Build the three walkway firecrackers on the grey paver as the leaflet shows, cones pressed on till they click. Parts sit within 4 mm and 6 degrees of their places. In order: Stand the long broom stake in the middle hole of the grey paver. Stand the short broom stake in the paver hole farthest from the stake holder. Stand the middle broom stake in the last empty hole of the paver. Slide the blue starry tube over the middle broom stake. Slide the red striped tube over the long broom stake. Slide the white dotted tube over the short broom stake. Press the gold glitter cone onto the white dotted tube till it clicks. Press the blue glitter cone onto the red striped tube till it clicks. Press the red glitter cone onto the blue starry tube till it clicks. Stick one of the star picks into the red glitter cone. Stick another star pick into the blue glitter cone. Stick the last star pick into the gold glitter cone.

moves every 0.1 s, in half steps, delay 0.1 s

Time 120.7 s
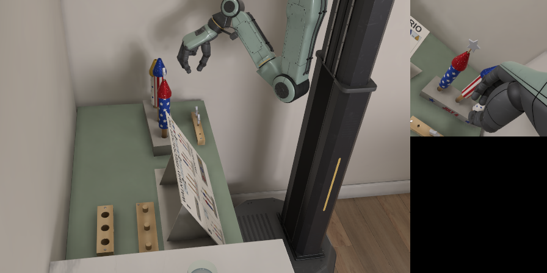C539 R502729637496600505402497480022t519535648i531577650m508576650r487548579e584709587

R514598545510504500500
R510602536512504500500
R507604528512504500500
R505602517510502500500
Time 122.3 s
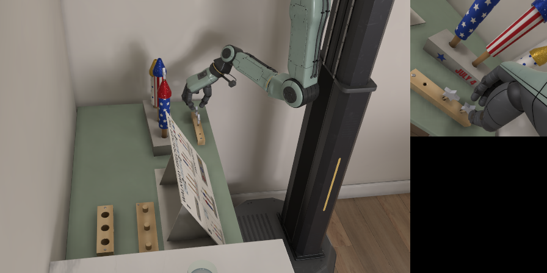C539 R504775645496599514401499483015t520538649i531572650m508572650r487548579e589708580

R500522500t500506500i500493500m500495500
R500510500t500506500i500494500m500495500
Rt500505500i500495500m500495500
Rt500502499i500498499m500499499
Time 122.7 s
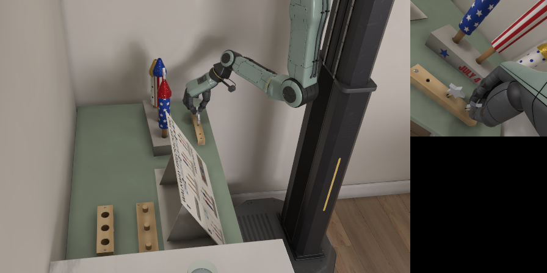C539 R504778645496599515401499483005t519542650i531565651m508567651r487548579e589708581

Rt501506498i499497499m500498499r500500499
Rt501511496i499495498m500497498r500500496
Rt501512496m500496498
Ri499494498r500500496
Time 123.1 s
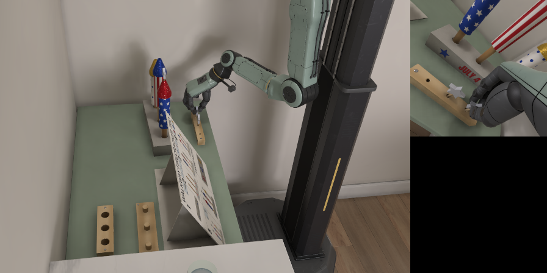C539 R504778645496599515401499483004t519543649i531565650m508567650r487549576e589708580

Rt501511497i498493498m499495498r500500497
R500498500r500500497
R500484500r500501497
R500470502
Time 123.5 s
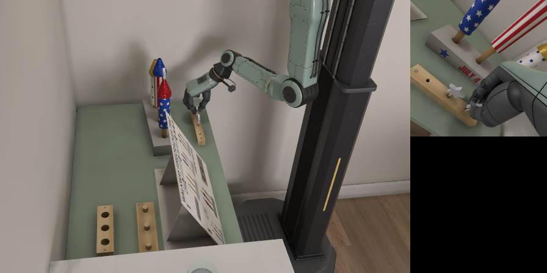C539 R504776645496599515401499483003t519543649i531565651m508567650r487549572e589708580

R498464502r500501497
R492462501
R479452504r500501497
R463438512
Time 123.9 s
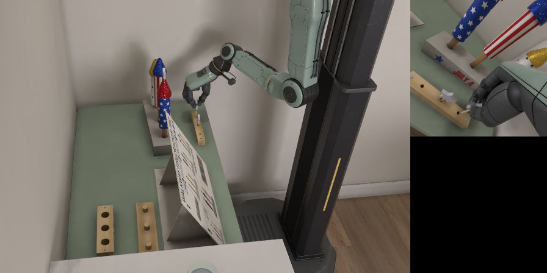C539 R502767646496599515401499483003t519543649i531565651m508567650r487550569e589708581

R454426518
R451420524t502511497r500501499
R450416528500498500500
R450414530
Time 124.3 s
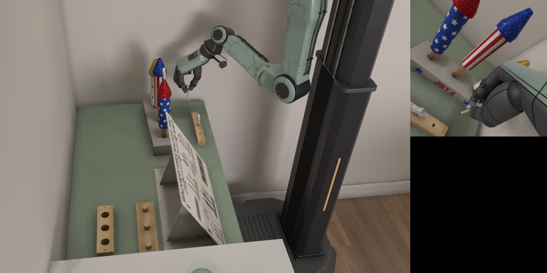C539 R491750650496599515402499482003t519543649i531565651m508567650r487551567e581709591

R450414528500498500500
R453412526
R455410523500498500500
R454408516500496498500
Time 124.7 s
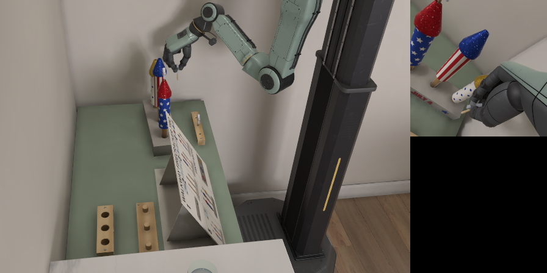C539 R481730656496599515402499481003t519543649i531565651m508567650r487551567e568708603

R456408506
R460408495500496500500
R463410477502496500500
R469414458
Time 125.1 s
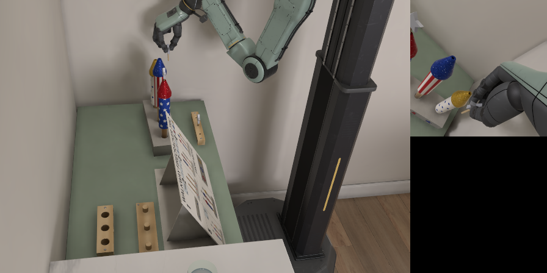C539 R472710655496599516402500478003t519543649i531565651m508567650r487551567e555704613

R476426439500498500500
R481438422500496500500
R489456415
R495472416500498500500
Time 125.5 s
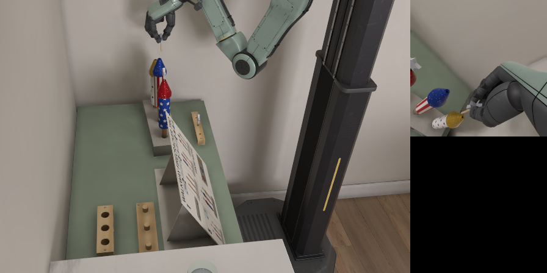C539 R468695637496598517403500477003t519543649i531565651m508567650r487551567e548702611

R500488433
R502498456
R500502478
hold
